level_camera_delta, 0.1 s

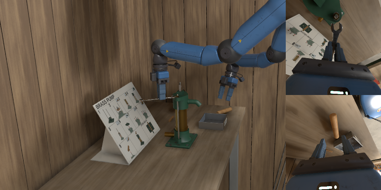R 435 613 1994, -31 92 -21, 56 0 -83, 51. L 57 459 1566, -1 100 -1, 25 -1 -97, 13. Base. Camera 1497, -2 27 96, 100 6 0

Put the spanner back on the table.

R500500500 L497495497500500500487 B500500500
